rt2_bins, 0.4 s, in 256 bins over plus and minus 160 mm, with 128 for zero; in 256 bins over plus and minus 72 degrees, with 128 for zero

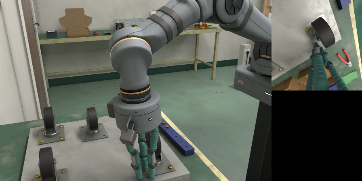R 605 204 826, -10 -2 -99, -97 -22 10, 19. Base. Camera 754 651 1215, -26 -90 -36, -96 29 -2

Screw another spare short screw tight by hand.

0 123 133 128 128 128 216 216 128 128 128
